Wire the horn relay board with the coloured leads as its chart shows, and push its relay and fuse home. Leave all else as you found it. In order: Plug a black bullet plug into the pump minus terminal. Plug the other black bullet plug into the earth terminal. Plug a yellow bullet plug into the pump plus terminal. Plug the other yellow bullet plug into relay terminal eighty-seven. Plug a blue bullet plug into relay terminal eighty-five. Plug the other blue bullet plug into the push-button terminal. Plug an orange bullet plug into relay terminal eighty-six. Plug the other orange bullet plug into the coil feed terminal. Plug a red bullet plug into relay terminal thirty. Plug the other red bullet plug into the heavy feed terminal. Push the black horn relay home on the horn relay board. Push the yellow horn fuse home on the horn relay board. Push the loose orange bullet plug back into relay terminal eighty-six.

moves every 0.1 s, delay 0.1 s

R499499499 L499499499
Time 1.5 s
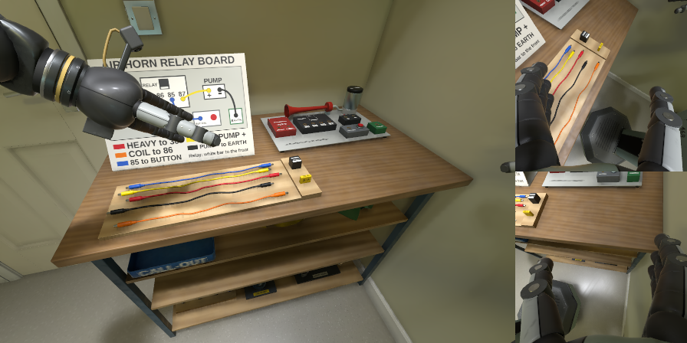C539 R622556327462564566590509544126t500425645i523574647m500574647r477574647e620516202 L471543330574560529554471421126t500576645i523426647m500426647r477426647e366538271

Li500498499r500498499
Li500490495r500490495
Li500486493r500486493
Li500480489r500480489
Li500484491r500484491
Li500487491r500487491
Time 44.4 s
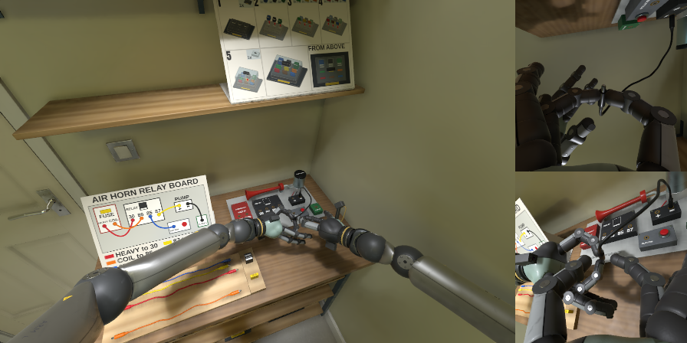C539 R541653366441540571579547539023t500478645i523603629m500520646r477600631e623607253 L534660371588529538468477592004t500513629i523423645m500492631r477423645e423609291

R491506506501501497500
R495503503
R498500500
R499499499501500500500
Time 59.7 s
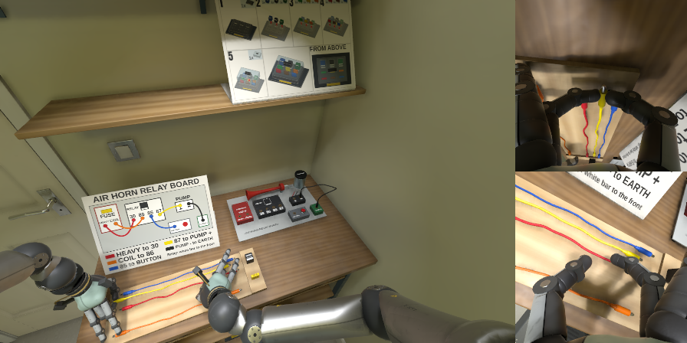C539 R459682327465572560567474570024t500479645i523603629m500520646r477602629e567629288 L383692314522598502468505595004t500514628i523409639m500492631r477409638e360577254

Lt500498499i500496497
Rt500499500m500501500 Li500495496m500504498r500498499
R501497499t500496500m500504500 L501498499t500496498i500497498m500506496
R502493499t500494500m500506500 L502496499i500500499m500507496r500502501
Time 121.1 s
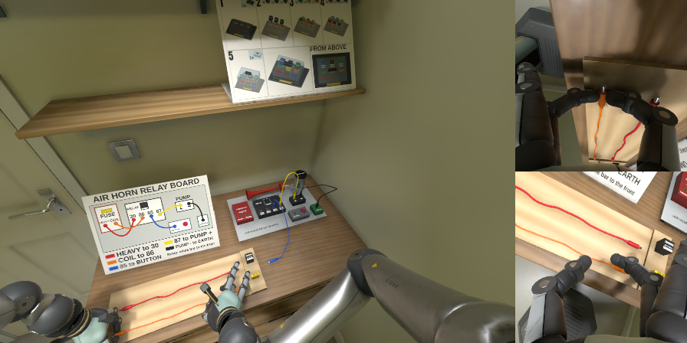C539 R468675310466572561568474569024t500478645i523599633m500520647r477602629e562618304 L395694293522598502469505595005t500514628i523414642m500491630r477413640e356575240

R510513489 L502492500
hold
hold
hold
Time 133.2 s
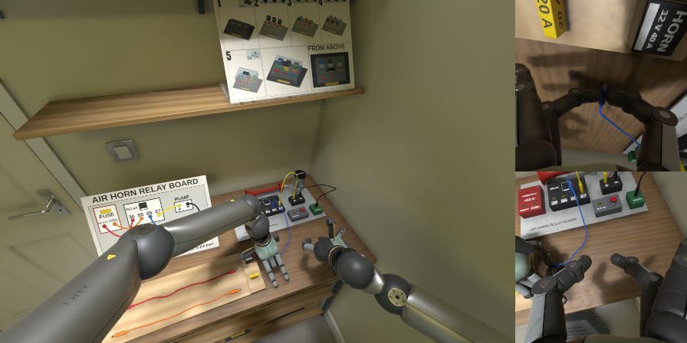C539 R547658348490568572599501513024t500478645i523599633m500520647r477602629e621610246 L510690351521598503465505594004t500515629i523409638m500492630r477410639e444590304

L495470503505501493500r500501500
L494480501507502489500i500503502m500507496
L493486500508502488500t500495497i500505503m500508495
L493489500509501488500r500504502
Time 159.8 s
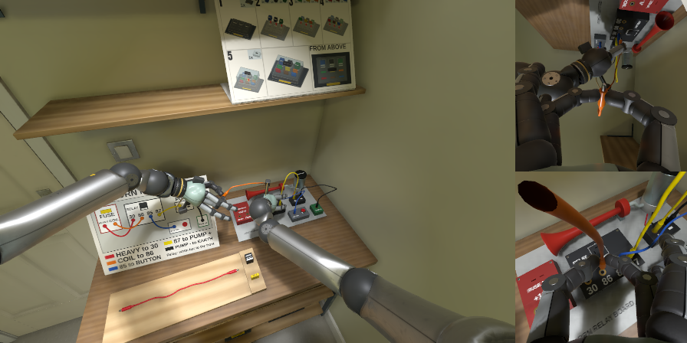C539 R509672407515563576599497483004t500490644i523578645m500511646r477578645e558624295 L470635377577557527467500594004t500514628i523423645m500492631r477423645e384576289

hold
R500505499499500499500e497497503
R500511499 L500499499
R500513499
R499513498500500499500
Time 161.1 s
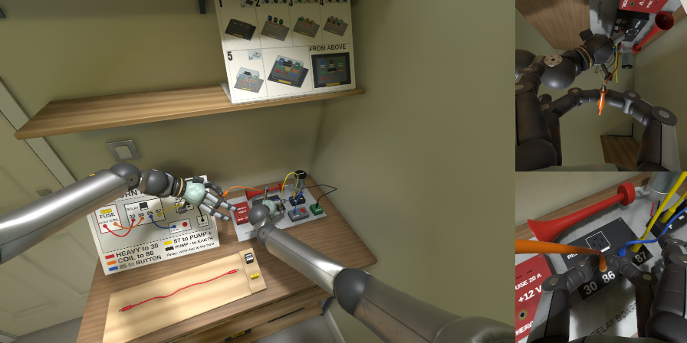C539 R508681407516563576598495483004t500490644i523578645m500511646r477578645e554624296 L470635377577557527467500594004t500514628i523423645m500492631r477423645e384576289

hold
hold
R502506498t500520489
R502508497
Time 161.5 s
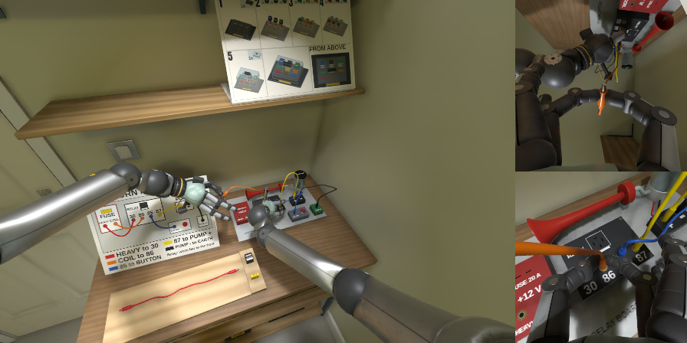C539 R508682407516563576598495483004t500490644i523578645m500511646r477578645e554625296 L470635377577557527467500594004t500514628i523423645m500492631r477423645e384576289

R502509497
R502510497m500468481
R503510497
R503510497
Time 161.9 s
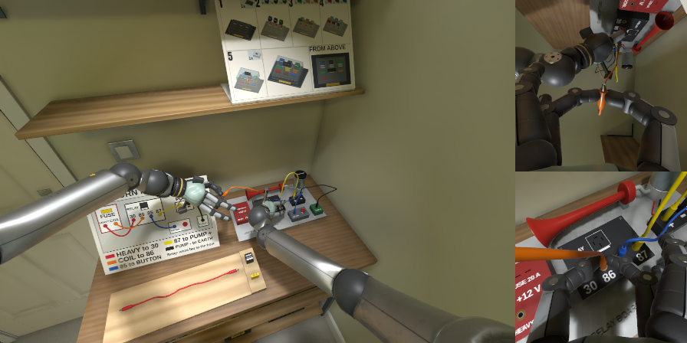C539 R508682407516563576598496483004t500490644i523578645m500512646r477578645e554625296 L470635378577557527467500594004t500514628i523423645m500492631r477423645e384576290

R503509497
hold
R502509497
hold
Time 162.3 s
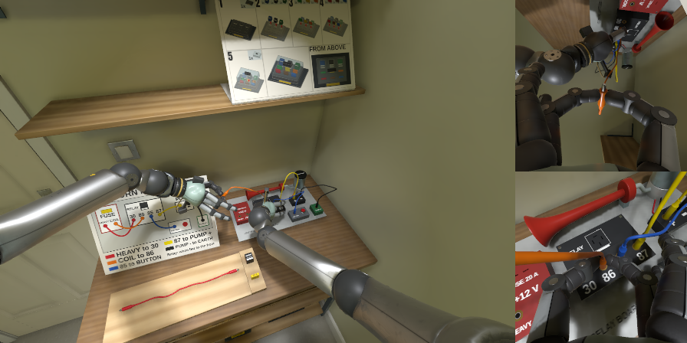C539 R509683407516563576598496483004t500490644i523578645m500512646r477578645e554625296 L470635378577557527467500594004t500514628i523423645m500492631r477423645e384576290

hold
R502506498
R501502499
R501499499
R501497499
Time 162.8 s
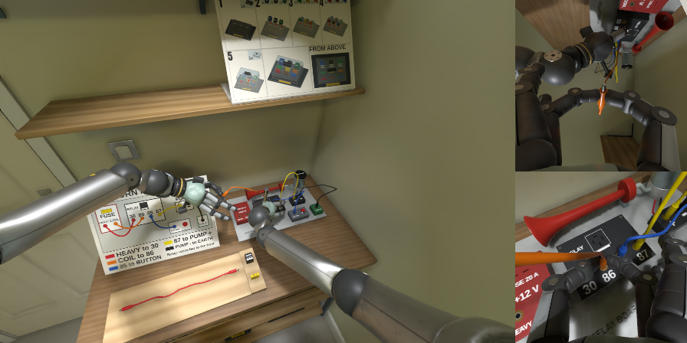C539 R508683407516563576598495483004t500490644i523578645m500512646r477578645e553625296 L470635378577557527467500594004t500514628i523423645m500492631r477423645e384576289

R501497499
Rt500517491m500471484
Rt500512495i500499500m500479491r500499500
Rt500510496m500482492
Rm500481492
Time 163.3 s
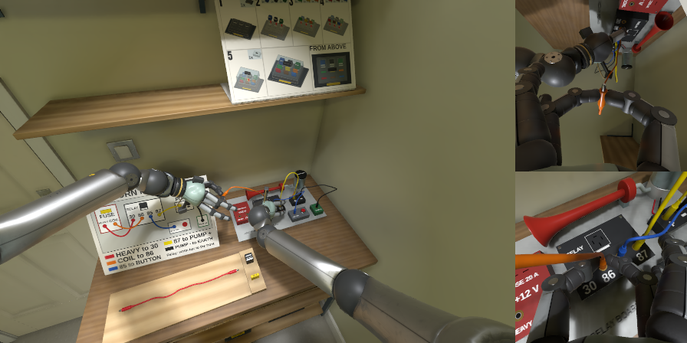C539 R509683407516564575598495483004t500490644i523577645m500512647r477577645e554625295 L470635377577557527467500594004t500514628i523423645m500492631r477423645e384575288

R500498499t500506497i500507497m500487494r500507497
R499499499t500496499i500517491m500499498r500514493
Rt500490501i500524485m500507500r500519489
R499498498t500489501m500508500r500513492
R499495491i500512491m500508500r500513491e504500501
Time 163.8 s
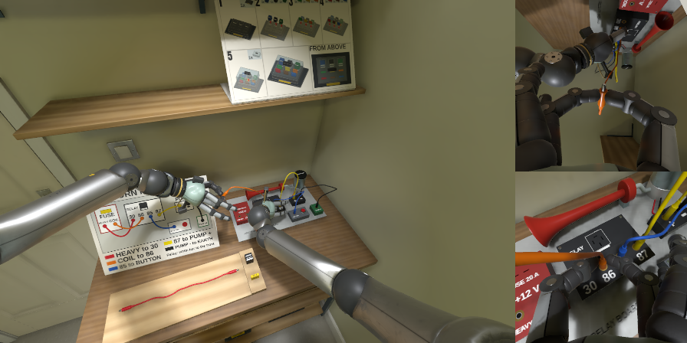C539 R508683407516564575598495483010t500487644i523591638m500514646r477588640e553625295 L470635377577557527467500594004t500514628i523423645m500492631r477423645e383575288

R499491483t500495500m500504500r500509492e510502498
R498487478t500498500m500501500r500507494e512503495
R497484474e513503495 L501500498501500500500
R497481468500499501500e519504493 L500507495503500498500
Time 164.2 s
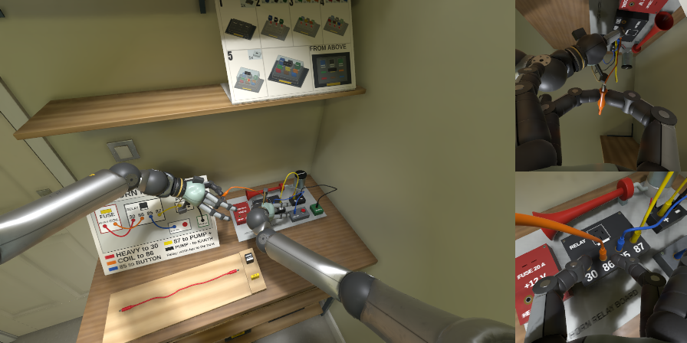C539 R507679401516564575598495483025t500478645i523603629m500521646r477601630e558626293 L470635377577557527467500594004t500514628i523423645m500492631r477423645e384575288

R497480462501497503500e525505490 L500516491506501496500
R499483458502493507500e535507479 L499522488508501495500
R501487455502489510500e542510466 L499525486510501494500
R501487455503487512500e543510460 L499527485511501494500
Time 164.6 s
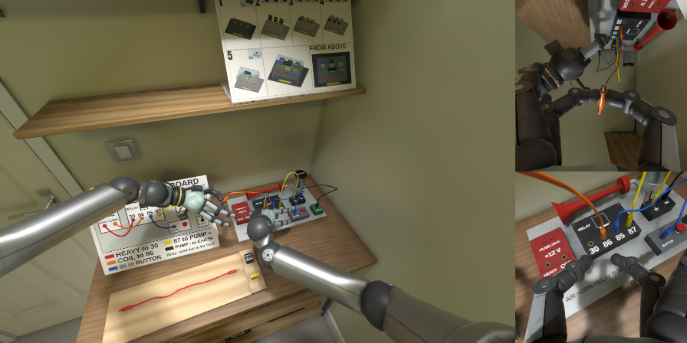C539 R505671385508563577599501489024t500478645i523603629m500520646r477603629e570628288 L470641374580551530468495595004t500514628i523423645m500492631r477423645e382581284

R498486457504487513500e540506460 L500528485510501494500i500499500r500499500
R491485462504487513500e532502465 L499527487510501493500t500496498
R484484469504487513500e524499474 L498526488510501494500
R475482475503487513500e517498483 L498524489508500495500t500495498
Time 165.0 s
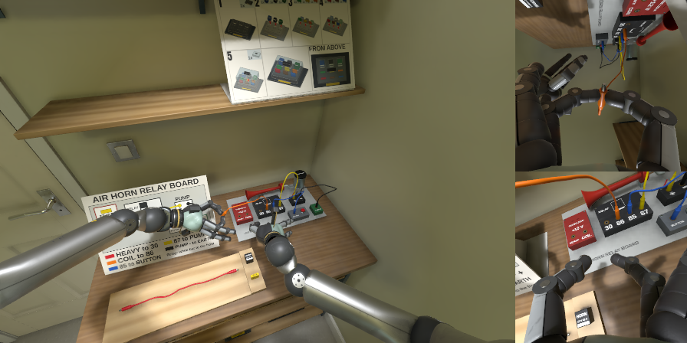C539 R503665368482559579598520508024t500478645i523603629m500520646r477603629e587630272 L469652369585538536469483593004t500514628i523422645m500492631r477422645e380592278

R470479480503487513500e509498491 L499517491506500496500t500496498
R467478481503487513500e505499496 L500509495504500497500
R466479482503487513500e502499500
R468485490503489511500e496501505
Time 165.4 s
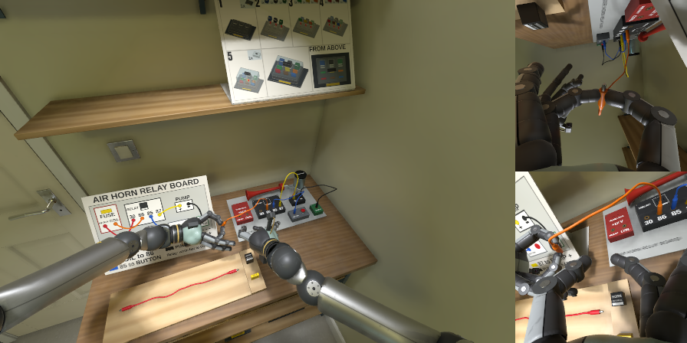C539 R490656358456549576589537527024t500478645i523603629m500520646r477603629e592630266 L469660365588529538468477592004t500513629i523422645m500492631r477422645e382599274

R471492500502492508500
R478500508501495504500 L500499499
R485505511
R493504507
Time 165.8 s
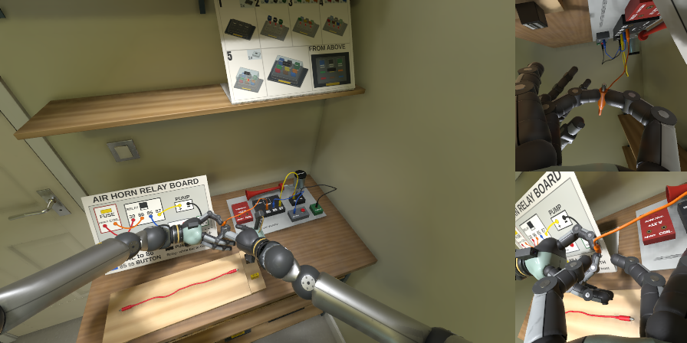C539 R477652358442540571579547539024t500478645i523603629m500520646r477603629e588631269 L469660366588529538468477592004t500513629i523422645m500492631r477422645e382599274

hold
hold
hold
hold
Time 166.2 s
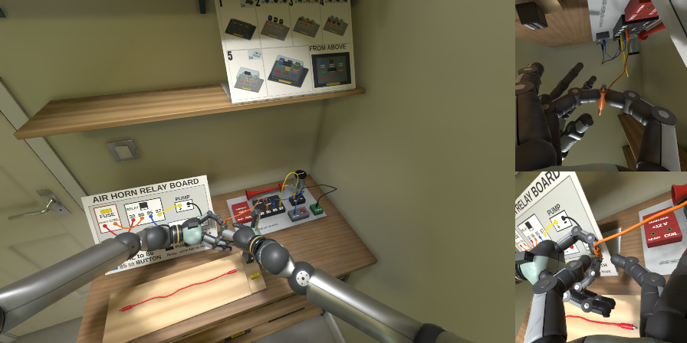C539 R475654360441540571579547539024t500478645i523603629m500520646r477603629e586631270 L469660365588529538468477592004t500513629i523422645m500492631r477422645e381599273

hold
R495501504501501499500
R491503507502501498500
R489504507502501497500
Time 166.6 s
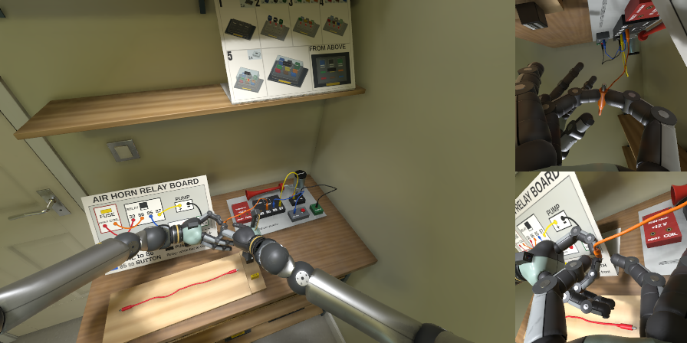C539 R474654361442540571580546539024t500478645i523603629m500520646r477603629e584632271 L469660365588529538468477592004t500513629i523422645m500492631r477422645e381599274

R490503506502501497500
R494501503
hold
hold
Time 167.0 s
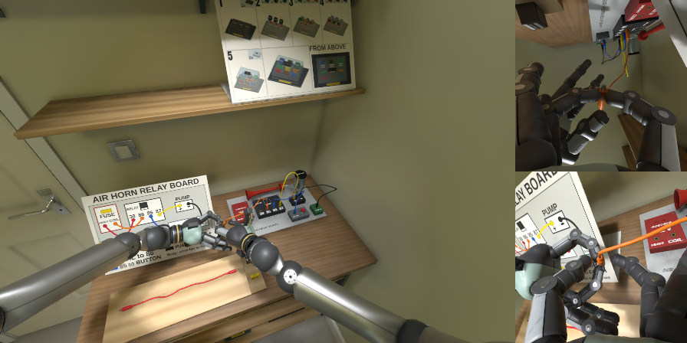C539 R470656363444540573582542539024t500478645i523603629m500520646r477603629e579633272 L469660365588529538468477592004t500513629i523422645m500492631r477422645e382599273

hold
hold
R500499499500500499500t500504500m500497500
Rt500505500m500495500
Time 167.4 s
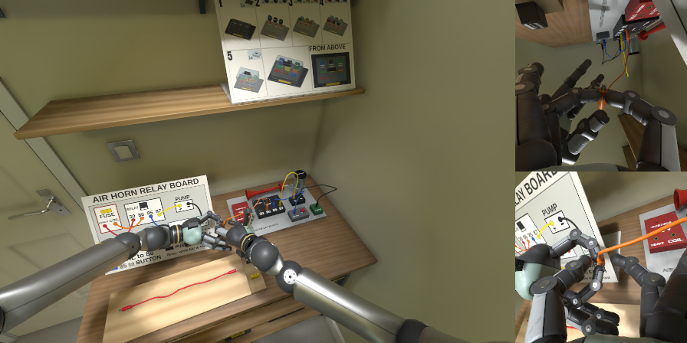C539 R470655363444540573582542539024t500478645i523603629m500520646r477603629e579633273 L469660365588529538468477592004t500513629i523422645m500492631r477422645e381599273

Rt500505500
Rt500505500m500495500
Rt500505500m500495500
Rt500505500m500495500
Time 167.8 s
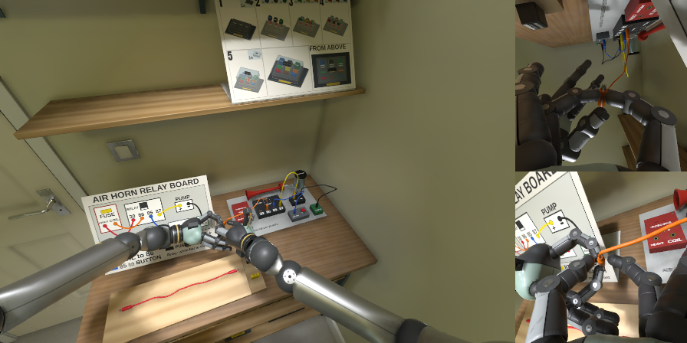C539 R470656363445541573582541539015t500483645i523603629m500516646r477603629e579633273 L469660365588529538468477592004t500513629i523422645m500492631r477422645e382599273

Rt500505500m500495500
Rt500501500m500499500
Rt500507497i500498501m500488495r500497502
Rt500515493i500495504m500477488r500494505
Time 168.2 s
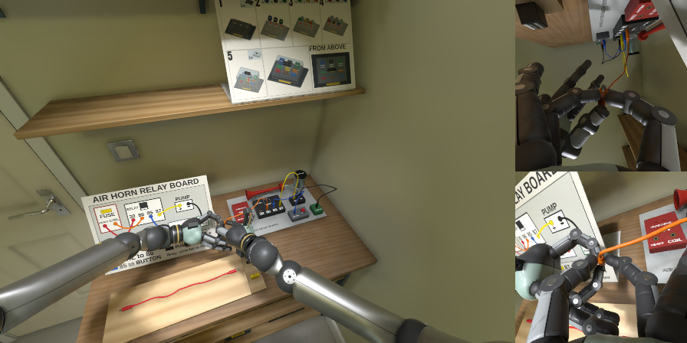C539 R470655363445541573582541539008t500486645i523603629m500513647r477603629e579633273 L469660365588529538468477592004t500514629i523422645m500492631r477422645e382599273

Rt500520489i500494505m500470482r500494505 Lt500498499m500503498
Ri500494505r500494505 Lt500500501m500501500
Rt500520490i500494505m500471484r500494505 Lt500501500m500499500
Ri500494505r500493505
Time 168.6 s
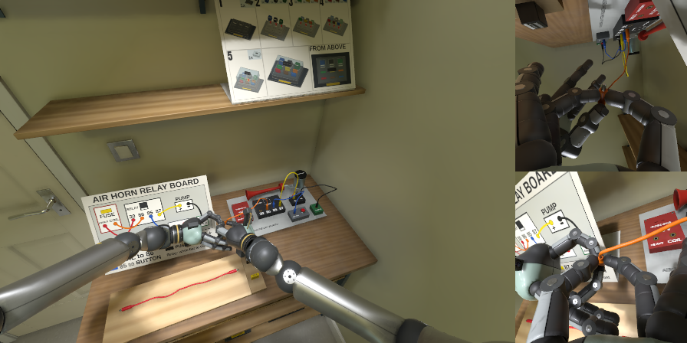C539 R470656363445541573582541539004t500488644i523597634m500510646r477597634e579633273 L469660365588529538468477592004t500514629i523422645m500492631r477422645e382599273

Ri500493505r500493504 Lt500502500m500499500
Ri500493504m500471483r500493504 Lt500502500m500498500
Ri500496503r500493504 Lt500506500i500498499m500494500r500498499
Ri500496502r500493504 Lt500508500i500487493m500491499r500487493
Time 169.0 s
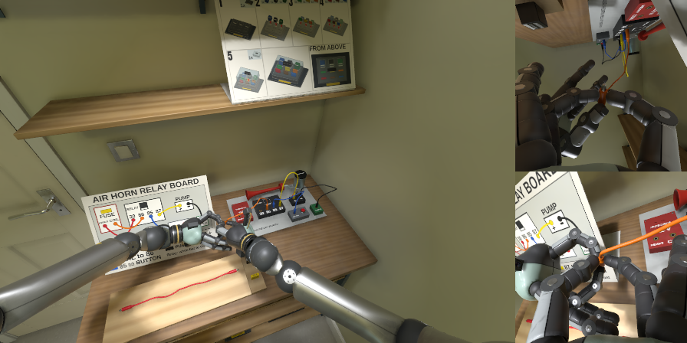C539 R470655363445541573582541539004t500489644i523589640m500511646r477588639e579633273 L469660365588529538468477592007t500515629i523422645m500490631r477422645e381599273

Ri500495503r500493504 Lt500506500i500482489r500484490
Ri500498501r500493503 Lt500502500i500481488r500483489
Ri500497501 Li500487491m500498500r500487491
Lt500499500i500492494
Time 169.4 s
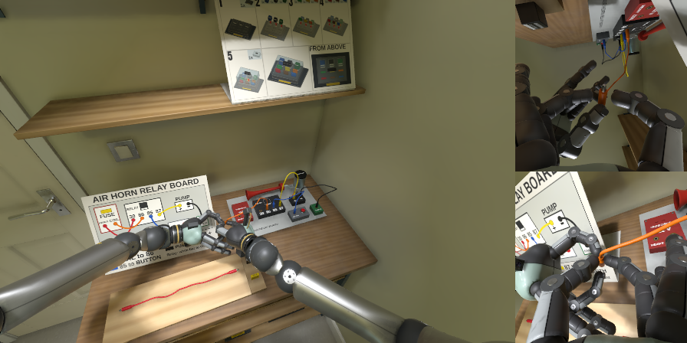C539 R470655363445541573582541539004t500489644i523585642m500511646r477582643e579633273 L469660365588529538468477592021t500521629i523409638m500483631r477410639e382599273

L496498497i500496496r500494495
Ri500496502r500500501 L487495493
Ri500495502 L478492488500500501500i500498498
R500499499 L474492485499500502500i500496496
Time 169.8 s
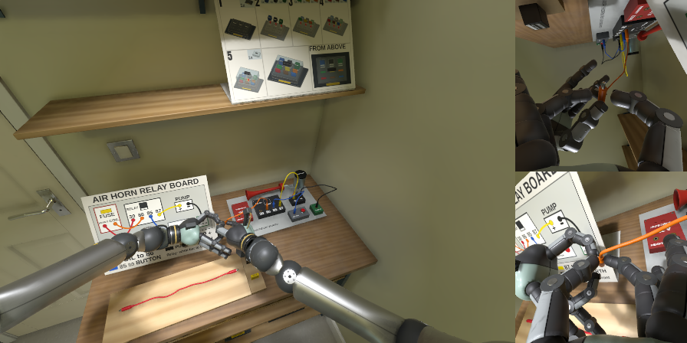C539 R470656363445541573582541539004t500489644i523582643m500511646r477578645e579633273 L466659364588529538467477592021t500521629i523400632m500482631r477399630e379598272

R502500501499501498500 L469496480496500505500i500496496
R504503505498504496500 L465501475493500510500
R507505509498507494500 L460505470491499514500i500496496
R510508513497509491500e486499510 L460507469490499515500i500496496
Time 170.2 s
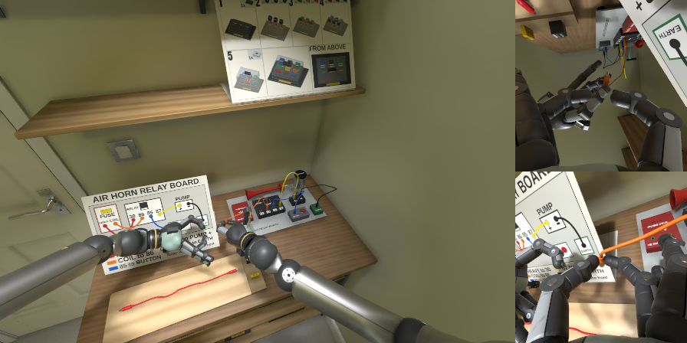C539 R471656364447543573584540538004t500489644i523578645m500511646r477578645e578633274 L454658358586536537468479592021t500520629i523401632m500482631r477398629e370590264

R512510516496511489500e483498514 L459508468490499515500i500496496
R513511517496512488500 L461508469490499515500
R513512517496512488500 L460508468489499516500
R513511517496512488500 L459507469489499516500
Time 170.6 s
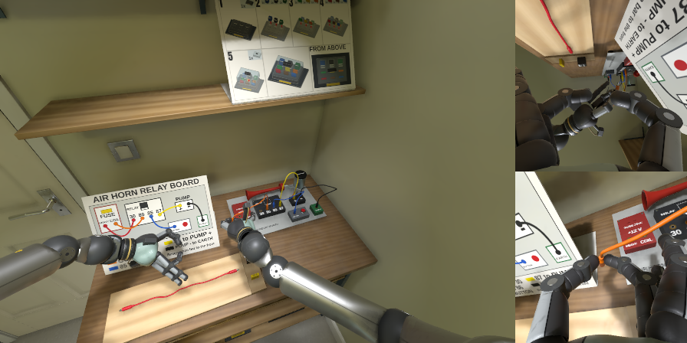C539 R475660371464553577593529524004t500489644i523577645m500511646r477578645e571633279 L436662345574559533470485594021t500520629i523401632m500482631r477398629e361580256

R513511517496513488500 L460508469490499516500i500496496
R513511517495513488500 L461508469490499515500
R513510520496511489500 L461508469489499515500e495485494
R511509526497509490500 L461508469489499516500i500496496
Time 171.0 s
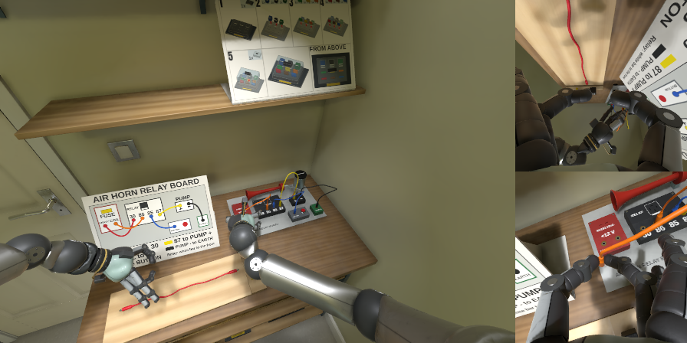C539 R482667380492563577599510502004t500489644i523577645m500511646r477578645e561629288 L414667329555581522471493595021t500520629i523401633m500482631r477398629e357572249

R510508531497507493500e475488517 L459508469489499516500
R507505533499504497500e479490512 L460508469489499516500
R505504529500501499500 L466512473491499515500i500496496
R503503523 L475520477492499513500
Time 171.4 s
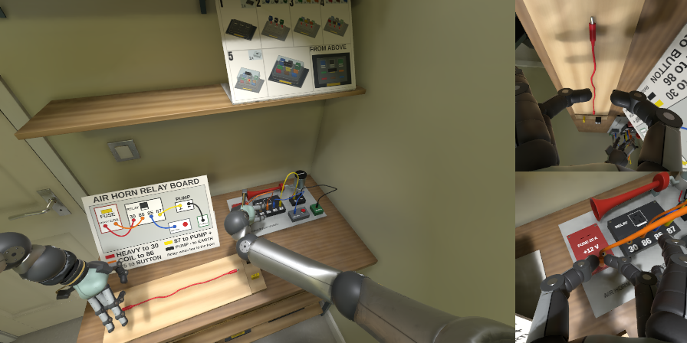C539 R486671393507566575600499492004t500489644i523577645m500511646r477578645e552625295 L396671316534593509470501595021t500520629i523402633m500482631r477398629e355567245

R502500514 L488524486494499508500
R502499505 L500522496
L505516500i500496496
R501499499
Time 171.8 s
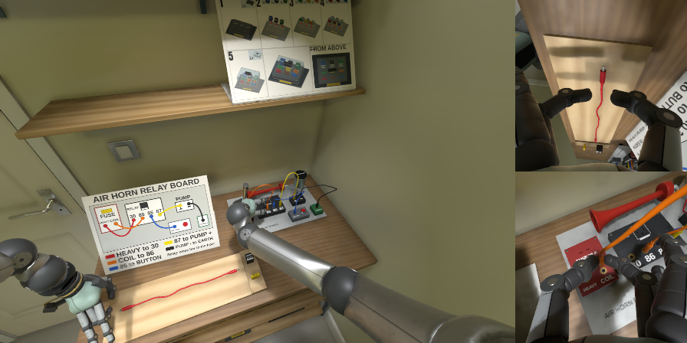C539 R487672400507566575600499492004t500489644i523577645m500511646r477578645e548624297 L389679309522597502469505595021t500520629i523402633m500482631r477398629e357569248

L502500499
Li500494494
hold
hold
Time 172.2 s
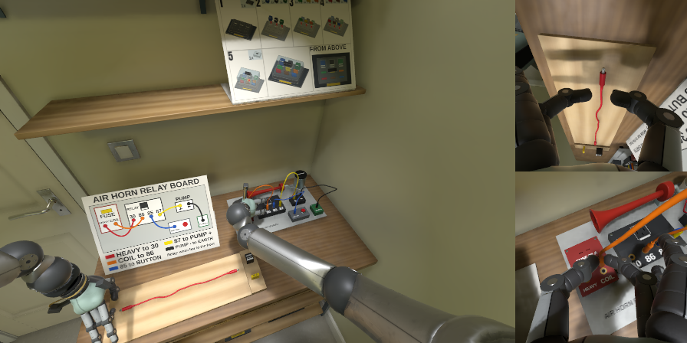C539 R487672400507566575600499492004t500489644i523577645m500511646r477578645e548624297 L389682310522598502469505595021t500520629i523402633m500482631r477398629e357570249

Li500496496
L502499500
hold
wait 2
R501505497500500499500 L503509499i500496496
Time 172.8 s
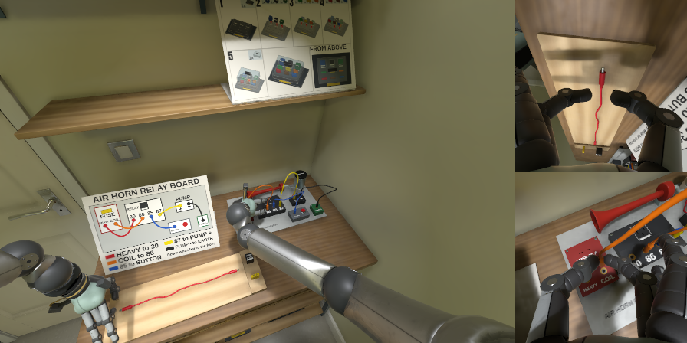C539 R487672400507566575600499492004t500489644i523577645m500511646r477578645e548624297 L390682310522598502469505595021t500520629i523402633m500482631r477398629e357570249

R501511496500500498500 L506520499500499501500
R501513497500500498500 L506523499
R502512498 L504521499500499500500
R502509498500500499500 L503516499i500496496
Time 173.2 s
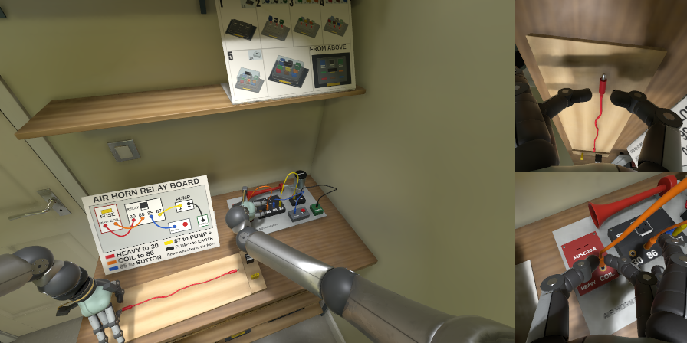C539 R486676399508566575600496492004t500489644i523577645m500511646r477578645e547624296 L391689310521598502468505594021t500520629i523402633m500482631r477398629e358574252

R501506498 L502511499
R501504499 L502505499
R501504499
R501504499 Li500494494
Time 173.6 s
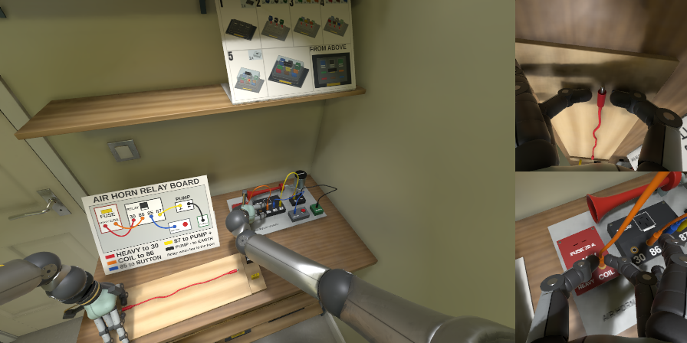C539 R487679399509566575600495492004t500489644i523577645m500511646r477578645e545624295 L391695310522598502467505594020t500520628i523402633m500482631r477398629e360577253

R501504499
R502505499 Li500496496
R502505499 Lt500501502i500496496
R502505499499500500500
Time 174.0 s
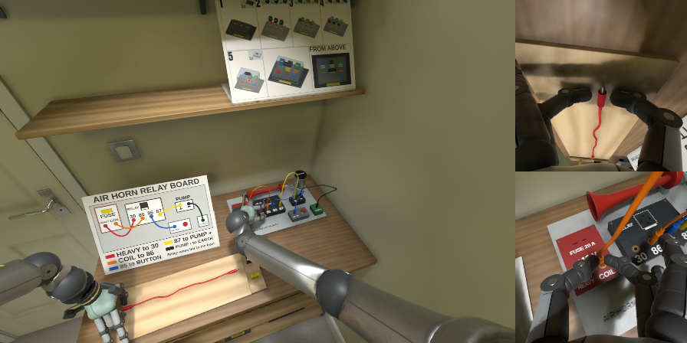C539 R486681399509566575600496492004t500489644i523577645m500511646r477578645e544624296 L391695310522598502467505594021t500520628i523401632m500482631r477398629e360577253

Li500496496
hold
hold
R502505499m500468481
R502508499 Li500496496
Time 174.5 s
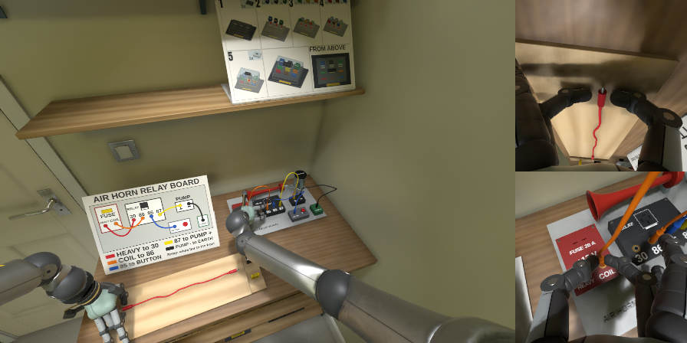C539 R486681399508566575600496492004t500489644i523577645m500511646r477578645e544624296 L391695311522598502467505594021t500520628i523402633m500482631r477398629e360577254

R503509499
R503510498 Lt500501502
R503511498
R504511499 Li500494494
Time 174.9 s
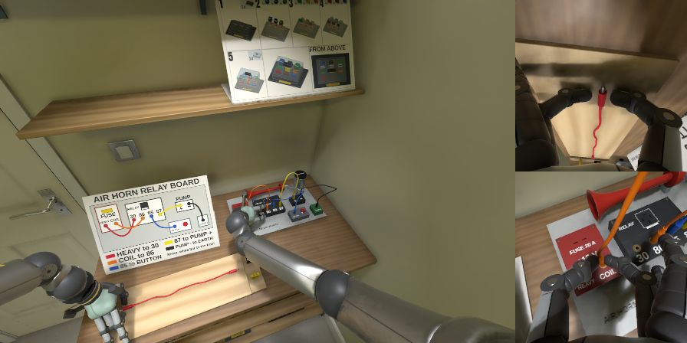C539 R486682400508565575600496492004t500489644i523577645m500510646r477578645e544624296 L391695311522598503467505594021t500520629i523402633m500482631r477398629e360577254

R503509499
Li500496496
Li500496496
R502505501
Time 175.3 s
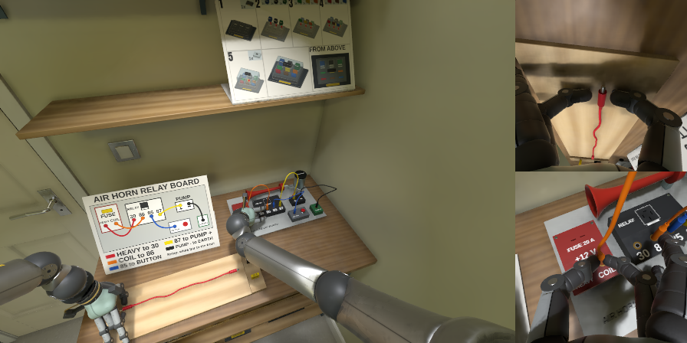C539 R486684399509566575600496492001t500490643i523577645m500509645r477578645e543625295 L391695311522598503467505594021t500520629i523401632m500482631r477398629e360577254

Re498497504 Li500496496
hold
Rt500515492m500473484
Ri500501500r500500499
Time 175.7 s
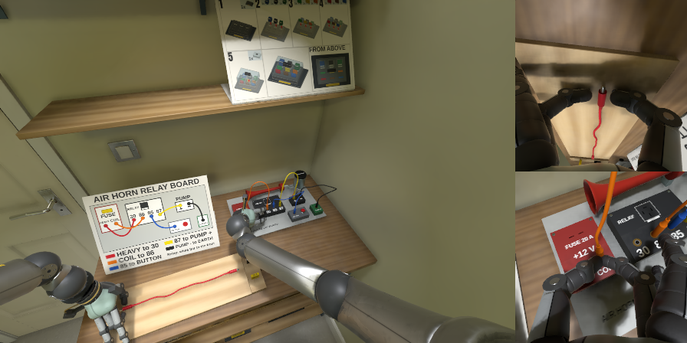C539 R487685398509566575600495492000t500494642i523577645m500506644r477578645e544624296 L391695311521598502467505594021t500520629i523402633m500482631r477398629e360577254

R501500500t500508496i500507497m500481490r500506496 Li500496496
R500499498t500496500i500517491m500498498r500517490
Rt500487503i500518488m500510502r500518489
Rt500486503i500517488m500512502r500515491 L501501498
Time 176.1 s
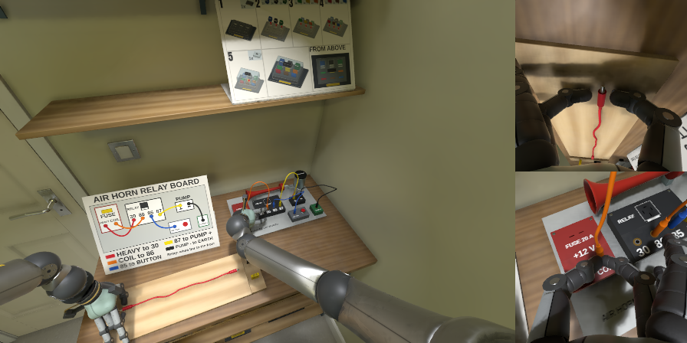C539 R487685398509566574600495492000t500493642i523584642m500506644r477583642e544625295 L391695311521598502467505594020t500519629i523402633m500482631r477398629e360577254

Ri500511492r500510492 Lt500502502i500494494
Ri500507494r500508494
R502496500499500502500 Lt500503502
R502494502498500504500i500501499 Li500496496
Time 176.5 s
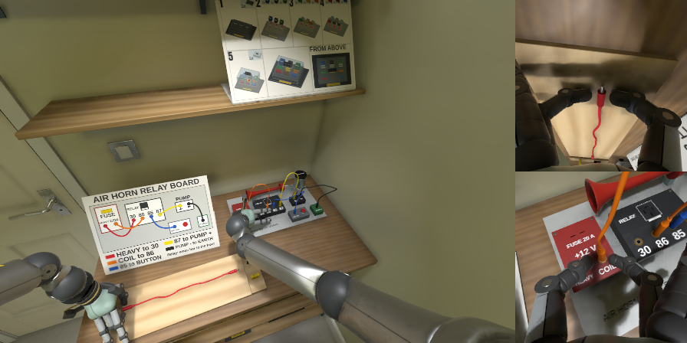C539 R486685397509566574600496492017t500482645i523601630m500517646r477599632e544625295 L391695310522598502467505594020t500519629i523402633m500482631r477398629e360577253

R502494503i500502498
R501495503
R501496502500500501500i500504496
Ri500504496
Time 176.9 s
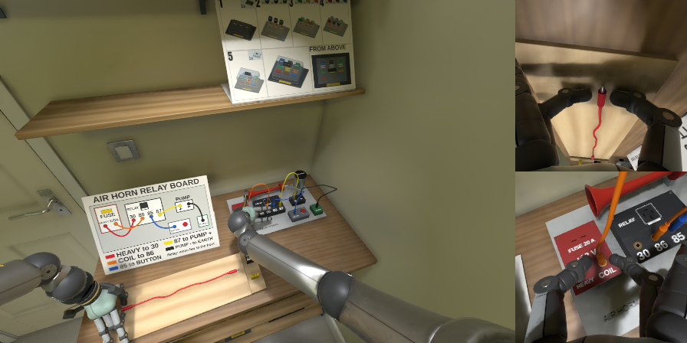C539 R486683399506568573600499492021t500480645i523599632m500518646r477602629e545625295 L391695310522598502467505594020t500520629i523401633m500482631r477398629e359577253

Ri500504496 Lt500503503i500496496
hold
Rt500502500i500503497m500499500
R501499500t500505500m500496500
R501499501 Li500496496
Rt500505500m500496500 Lt500503502
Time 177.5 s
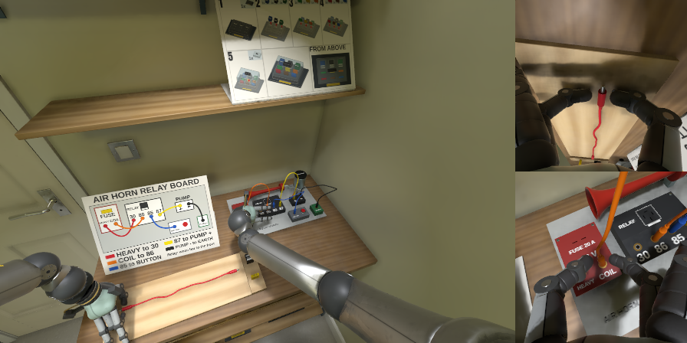C539 R487682399506568573600500492018t500481645i523599633m500517646r477603629e545625295 L391695310522598502467505594020t500520629i523402633m500482631r477398629e359577253

Rt500505500i500504496m500496500
Rt500505500m500496500 Lt500504502
Rt500505500m500496500 Li500496496
Rt500501500m500499500 Li500494494
